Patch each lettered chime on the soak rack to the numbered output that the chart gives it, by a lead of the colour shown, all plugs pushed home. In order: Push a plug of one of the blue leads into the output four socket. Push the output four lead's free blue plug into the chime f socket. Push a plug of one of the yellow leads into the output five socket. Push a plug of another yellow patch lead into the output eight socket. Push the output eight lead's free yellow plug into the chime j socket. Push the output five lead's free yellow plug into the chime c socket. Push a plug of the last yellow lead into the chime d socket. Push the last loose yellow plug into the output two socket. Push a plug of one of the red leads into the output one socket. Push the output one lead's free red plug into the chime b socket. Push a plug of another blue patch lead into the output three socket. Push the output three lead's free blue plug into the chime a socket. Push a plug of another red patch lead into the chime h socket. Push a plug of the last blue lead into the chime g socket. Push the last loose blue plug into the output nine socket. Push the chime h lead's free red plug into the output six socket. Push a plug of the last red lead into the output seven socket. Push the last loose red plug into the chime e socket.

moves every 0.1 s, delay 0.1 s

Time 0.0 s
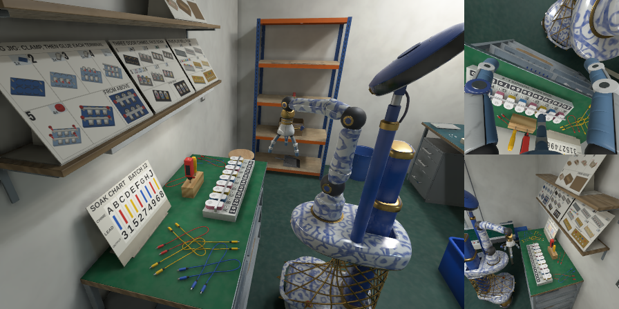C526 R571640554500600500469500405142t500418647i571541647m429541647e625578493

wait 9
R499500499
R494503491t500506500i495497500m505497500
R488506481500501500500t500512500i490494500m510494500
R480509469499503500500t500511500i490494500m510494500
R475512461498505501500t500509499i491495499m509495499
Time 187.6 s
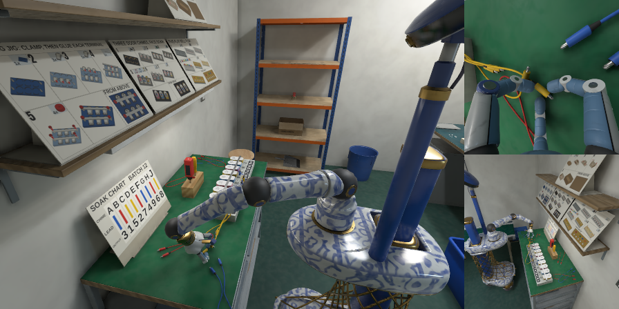C526 R470709442534586538442551437024t500479633i518508631m482507631e518613413

Ri501504502
Ri501505503m500505503
Rm500506503
R502505502t500503500i498503502m502503502
R503504503t500505500i496501501m504501501
R504503504t500505500m504500501
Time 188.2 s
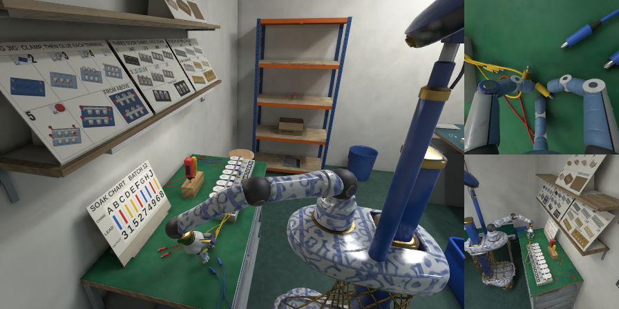C526 R470708442534586538442551436022t500481633i518508632m482508632e518612413

R504504504t500504500i496500501m505500501
R503505503t500504500i496499501m504500501
Rt500504500m504499501
Rt500499500i496499501m505499500
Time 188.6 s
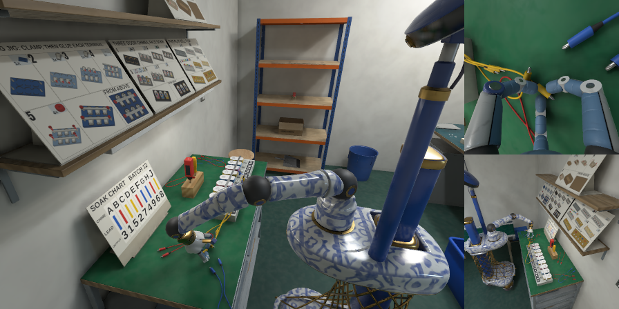C526 R470708442534586538442551437014t500486632i514507632m486506632e518612413

R502502502i496499500m505499500
R502499502i496499500m505499500
R501493501i500501500m503500500
R499487498t500502499i497499498m503499498
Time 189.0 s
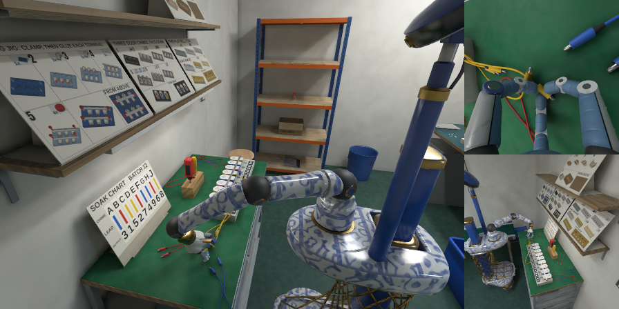C526 R471708443535586538442551437012t500484632i512506633m489505633e519611413

R496482495t500505497i493497495m506497494
R493480493t500507496i490496493m509496492
R491482491t500505497m509497493
R491487490t500502499
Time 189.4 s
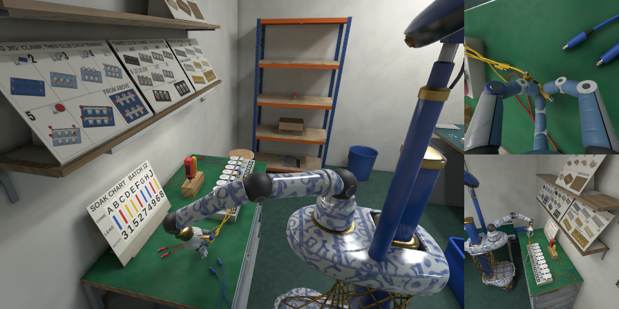C526 R468699439535586538442552437007t500490629i512505632m490504632e519609413

R493492492
R495495494t500500501
R497498497
Rm510498493
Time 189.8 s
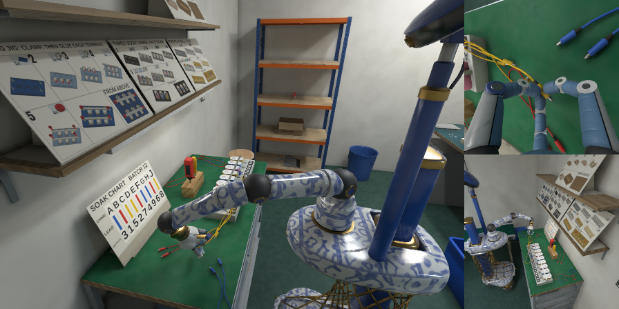C526 R466698437535586538442552437007t500490629i512505632m490504632e519610413

hold
Ri490497494
R501501500
R505505498500497500500
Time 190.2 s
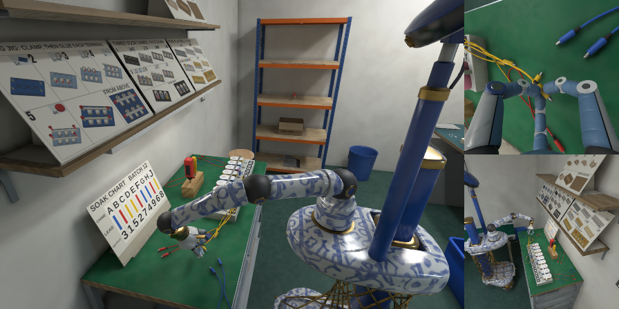C526 R466698437535586538442552437007t500490629i512505632m489504632e519611413

R510510496500494500500
R512513494500493500500t500499501i490498493
R511513495500494500500
R507514497m511499492
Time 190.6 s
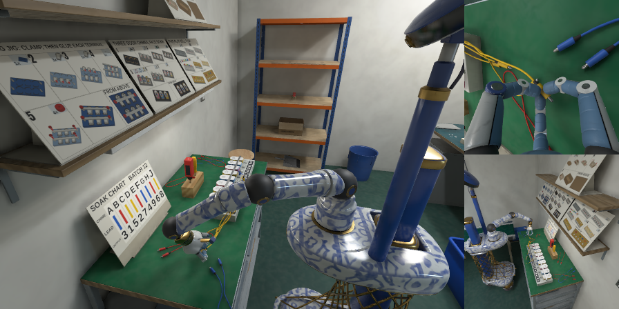C526 R470703435532586541448552432007t500489629i512505632m489503632e521608409

R503513499
R500511499
R500508500t500500502m511499493
R500505500
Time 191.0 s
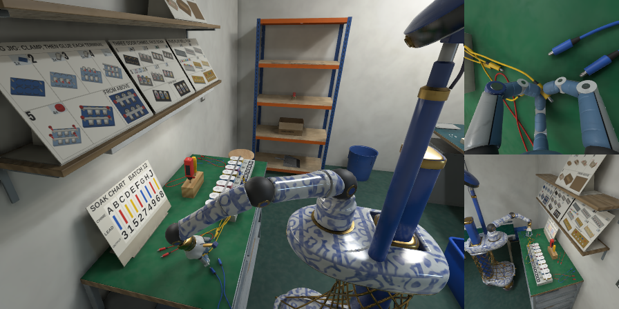C526 R471708435531585541449552432007t500489629i512505632m489504632e520611409

R500504500
hold
Rt500499501i490498493m512499492
hold
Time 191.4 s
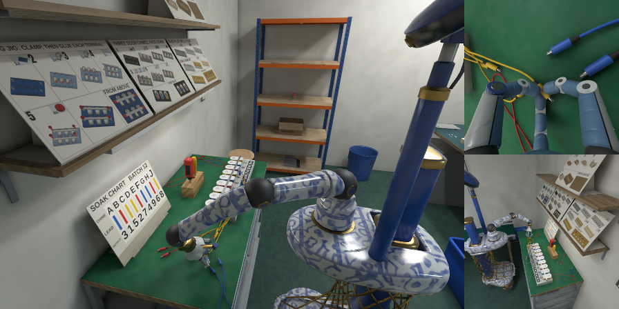C526 R471708435531585541449552432007t500489630i512505632m490504632e520611409

hold
Ri489498493
hold
hold
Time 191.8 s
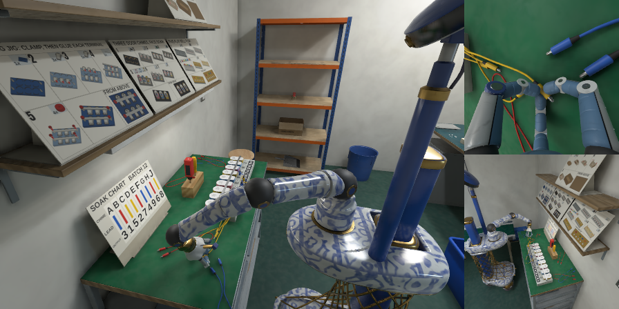C526 R471709435531586541449552432007t500489630i512505632m490504632e520611409

Rt500499502
hold
Rt500500501i494499497m506499496
Rt500500499i499500500m501500500
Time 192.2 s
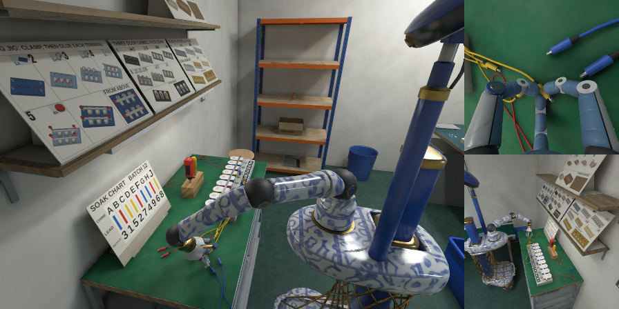C526 R471708435531586541449552432008t500488630i512505632m490504632e520611409

Rt500499499i501500500m499500500
Rt500498500i502501500m498501500
Rt500497501i502502500m498502500
Rt500497501i503502500m497502500
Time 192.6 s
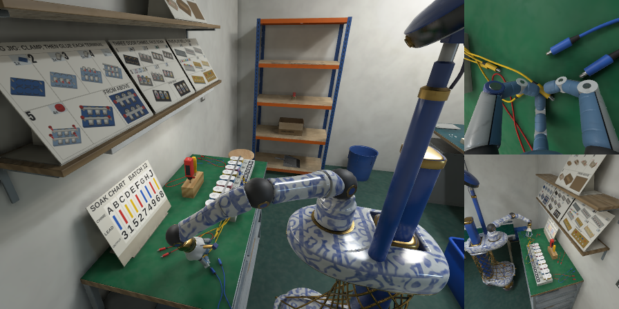C526 R471709435531586541448552432011t500487630i513505632m488504632e520611409

Rt500494501i506505500m492506500
Rt500494501i506506500m492507500
Rt500495502i506506501m492507501
Ri505505501m494506501
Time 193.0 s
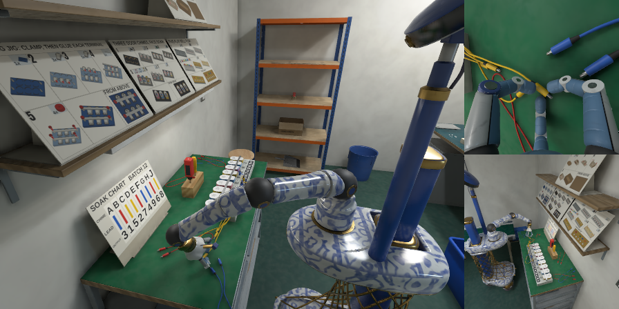C526 R471708435531586541448552432024t500480631i518510631m482509631e520611409

R500495500i504504502m496505501
R499484498i503504502e504491495
R495476491499501502500i500500501m500501501
R488473479497504506500i497498500m503498501
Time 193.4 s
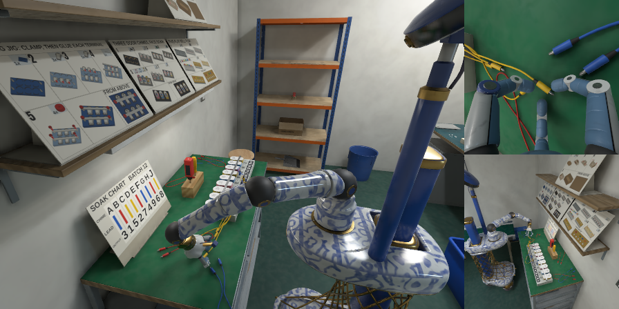C526 R470703433530586541448551432032t500479633i521513633m478513632e521608407

R482478471494510510500m503497500
R480488468490515515500
R480496468487519518500i499499500
R481499468486520518500
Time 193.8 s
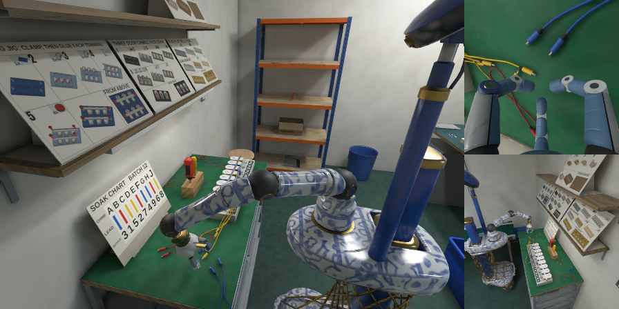C526 R461697419517596522424526441027t500479633i518511633m481511632e523601407

R480499468484521517500
R480500468483521515500
R480499469482521514500
R480500468482521513500
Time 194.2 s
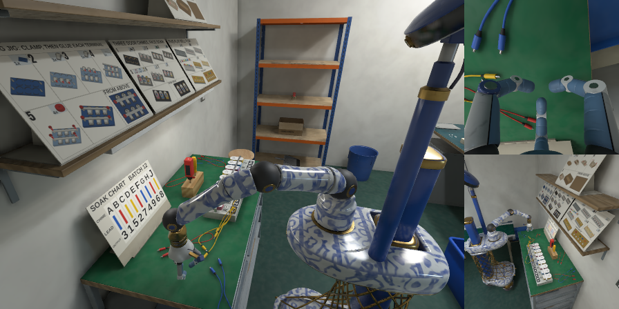C526 R453697406501600500408501460026t500479633i518511633m481511632e524595409

R481500468481521512500
R481500468479520511500
R480500469478520509500
R480501469478520508500e495501514
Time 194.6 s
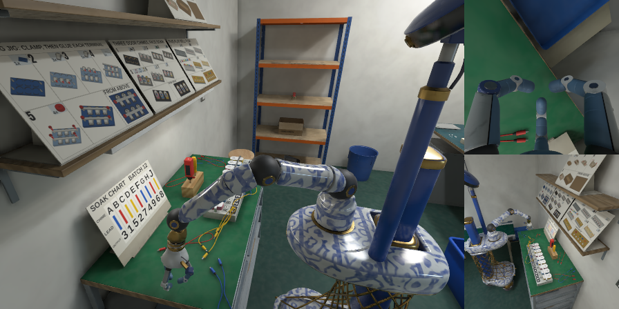C526 R444697392483595475402480491026t500479633i518511633m481511632e523593414

R480501467480517506500e495506510
R480501467485512504500e495513503
R484501474490507503500
R492501486
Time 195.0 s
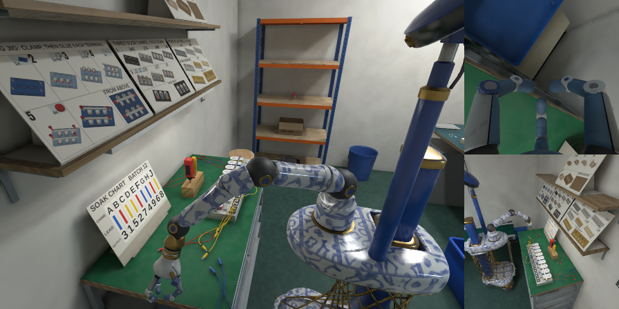C526 R436697378471586459404475515026t500479633i518511633m481511632e521597415

hold
hold
hold
B499498500
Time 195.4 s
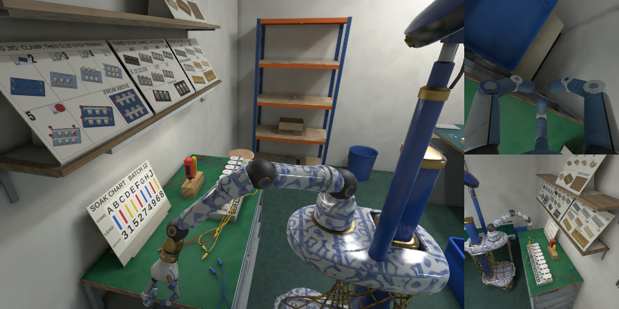C526 R436697378470586458404474515026t500479633i518511633m481511632e521598415

B497492499
B494484499
B491475498
B488467498
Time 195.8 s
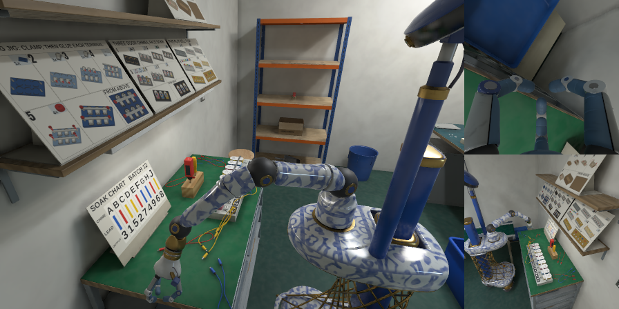C526 R439697384470586458405474515026t500479633i518511633m481511632e524598421

R500499501 B485460497
B483454497
B481450496
B481447496
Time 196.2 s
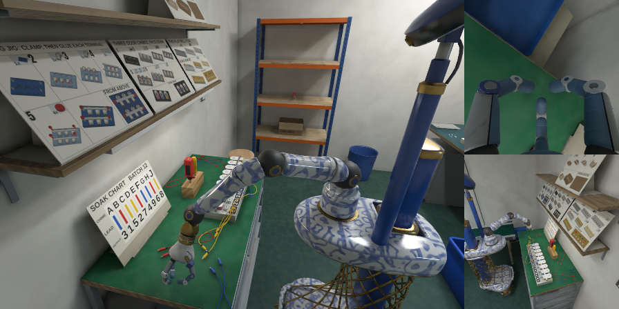C526 R449697402470586458405474516026t500479633i518511633m481511632e535598438

B480445496
B480446497
B480448496
B483453496
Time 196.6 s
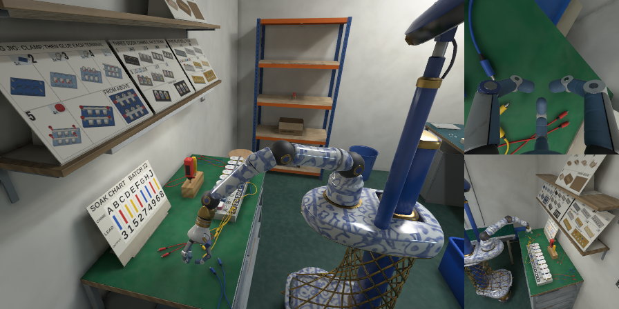C526 R462697424469586459405474517026t500479633i518511633m481511632e548598459

B485457497
B487463498
B489471498
B492480498
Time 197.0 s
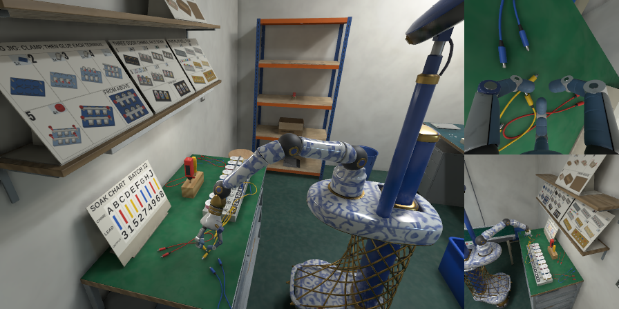C526 R471697439469586459405474518026t500479633i518511633m481511632e557598473

B495488499
hold
hold
hold
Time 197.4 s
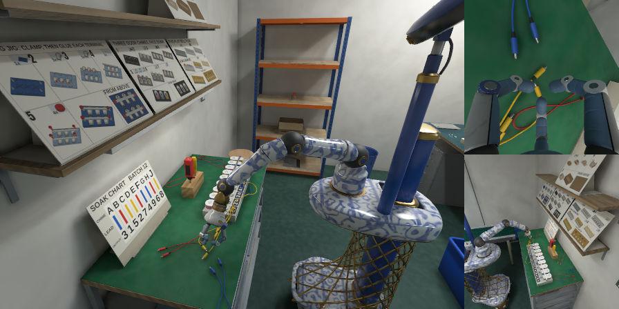C526 R473697441469586459405474518026t500479633i518511633m481511632e559598476

R500482502
R499468503
R499476502
R500496501
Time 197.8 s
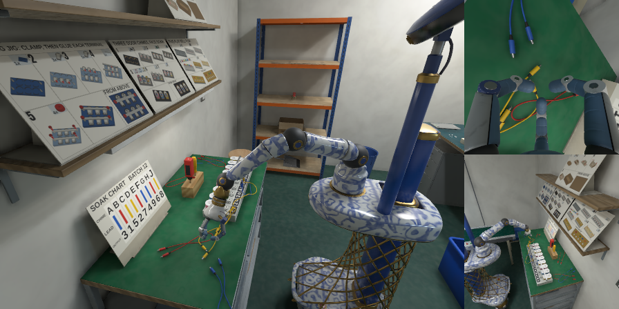C526 R473689442469586459405474518026t500479633i518511633m481511632e561593476

hold
R500502500
R500501500
hold
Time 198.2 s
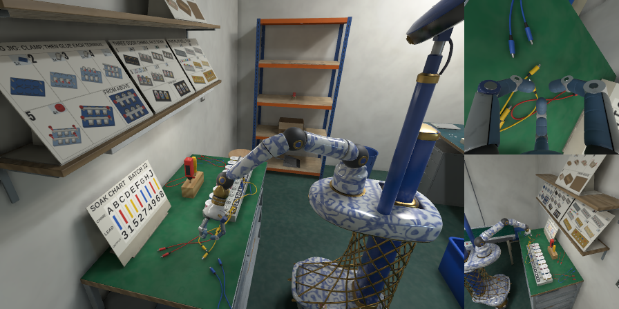C526 R472690442469586459405474518026t500479633i518511633m481511632e561593476

hold
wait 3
R500511496500498500500i499499500
R499522492500496500500t500502499i496498498m503498498
R499529490500495500500t500502500i498499500m502499500
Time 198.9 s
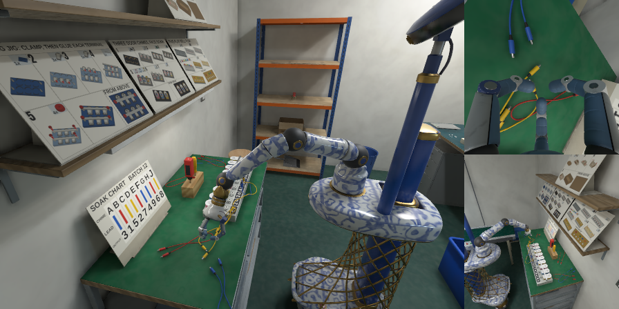C526 R472693441470586459405474516026t500479633i518510633m481511632e559597476

R499528490499495500500t500501499i498499499m502499499
R500524493499496500500t500503498i496497497m504498498
R500519497500497501500t500499500i499500500m500500501
R500513499t500502500i497498499m503498499
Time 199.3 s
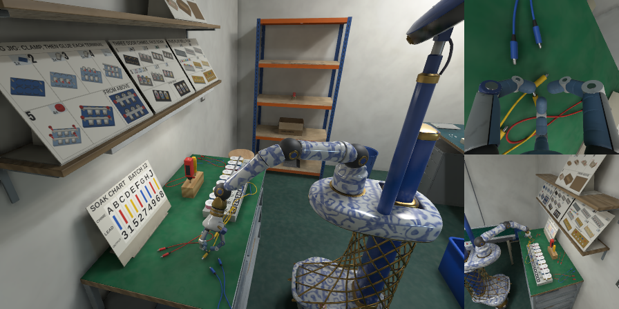C526 R472704438473586456404475510019t500482631i514508631m485509631e557607476

R500511500t500500502i502501502m500500502
R500511500t500501500i499499500m501499500
R500513499t500500501i502501502m497500503
R501512498i501501501
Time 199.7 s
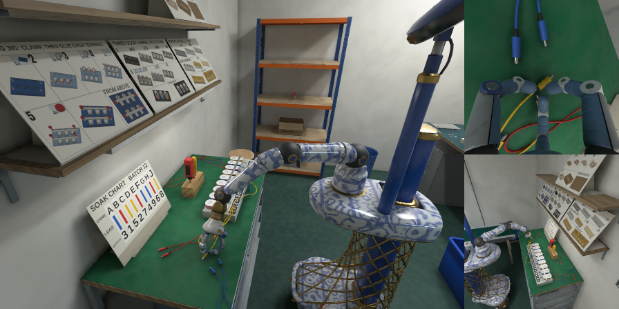C526 R472707438471586457404473509016t500482632i514508632m491511629e556609476

Rm491498505
Rm489497506
Rm487496507
Rm486496507
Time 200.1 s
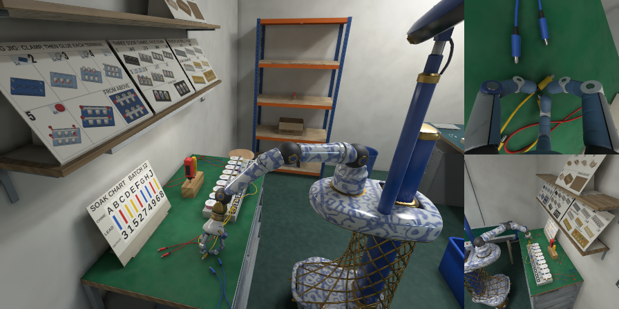C526 R471707438471586458404472509017t500482633i515509633m492512629e557609476

Rm485496507
Rm484495507
R502506499m484495507
R502501499m483495507
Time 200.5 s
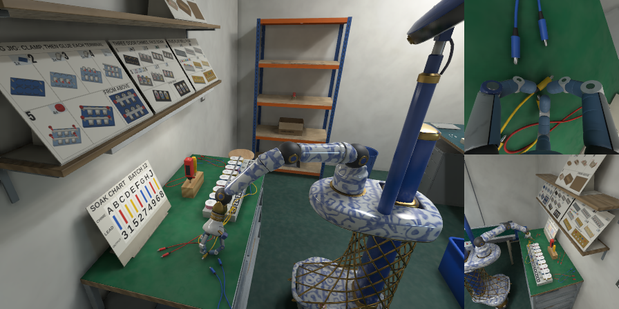C526 R471707438471586458405472509018t500482633i515509633m490512631e557608475

R501493499
R500484499m486496505
R500474500m490498503
R500468501m502501499
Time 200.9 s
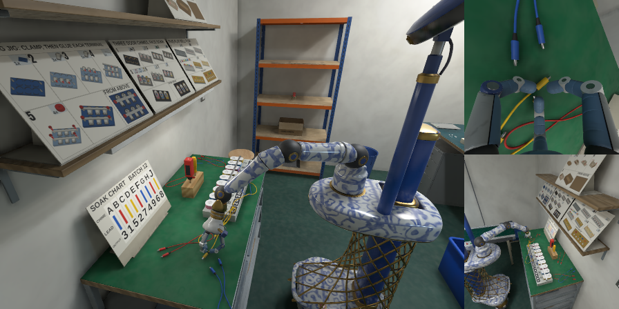C526 R472702437472586457404473509025t500482633i515509633m475506637e558603476

R501478501499500499500m509503496
R500491500m510503496
Rm507502497
hold
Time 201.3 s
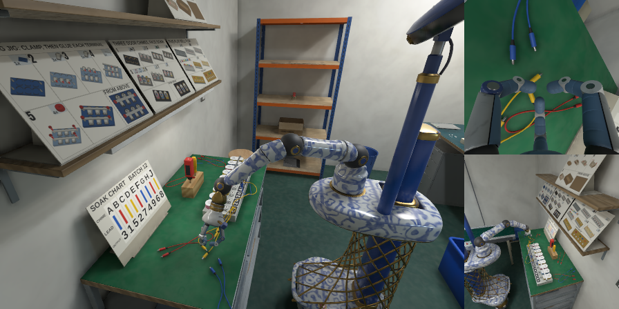C526 R472695438473586456404474509021t500482633i515509633m483509633e558600476

R501499500500501499500
R502496501497510495500
R503493503494519490500
R503491504492526487500e505491494
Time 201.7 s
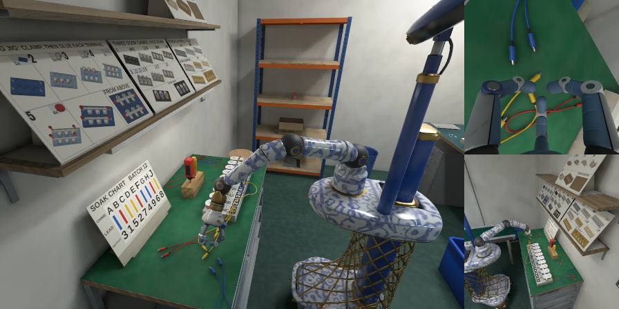C526 R472694438473586456404479519020t500482633i515509633m484509633e559598476

R503493504491529485500e504493493
R503493503490531485500e503493494
R503493504490531484500
R503493504491530484500
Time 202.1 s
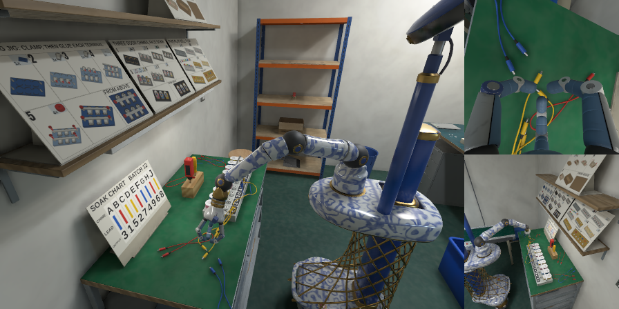C526 R474690439473585456419504558020t500482633i515509633m484509633e561595473

R503493503491531484500
R503493503490531484500
R503493503490531484500
R503494504490531484500
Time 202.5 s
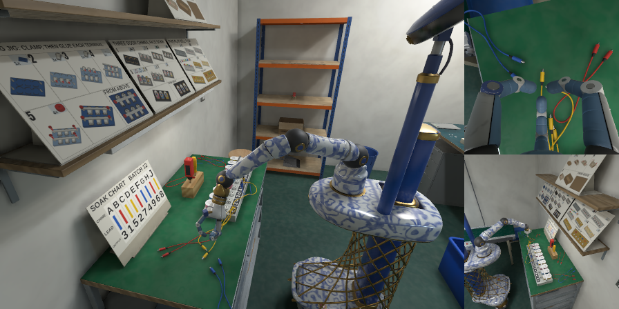C526 R475688441473586456455529584020t500482633i515509633m484509633e562592472

R503493502491531484500
R503493503491531484500
R503493503490531484500
R503493504490531484500
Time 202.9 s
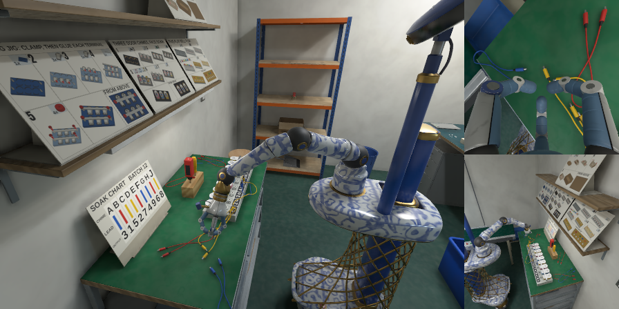C526 R476685442473586456504546588020t500482633i515509633m484509633e564590470

R503494504491529485500
R503501503494521489500e502500494
R502508503497512494500
R501509502499505497500
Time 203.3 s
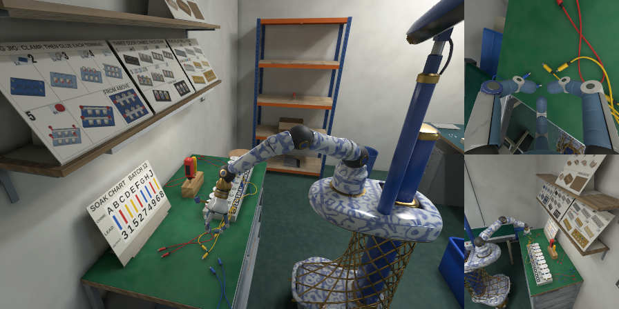C526 R477684443473586456542551575020t500482633i515509633m484509633e565590468

R501505501499502499500
hold
hold
hold
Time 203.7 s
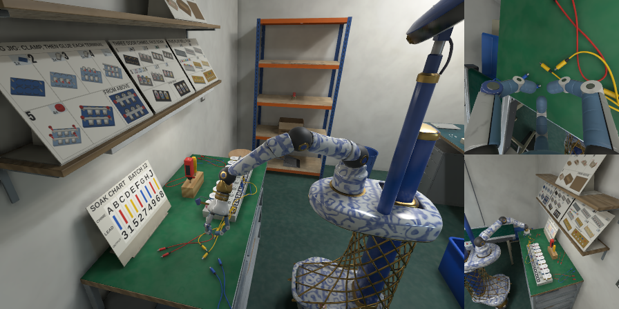C526 R477686444473586456545552573020t500482633i515509633m484509633e564590469

hold
hold
R501500501
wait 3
B502503500
B510513500
